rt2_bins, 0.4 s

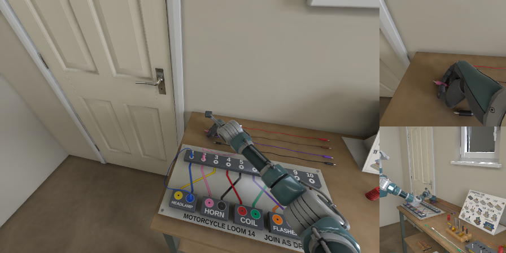R 706 63 848, 14 52 -84, 97 -26 1, 0, tips 18 35 107, 19 54 109, 7 45 63, -10 42 56, -22 42 51. Base. Camera 134 18 1432, 70 18 -69, 24 -97 0

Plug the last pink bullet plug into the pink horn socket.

0 128 128 128 128 128 128 254 128 124 130 127 132 130 128 128 128 128 128 128 128 128 128 128 128 128
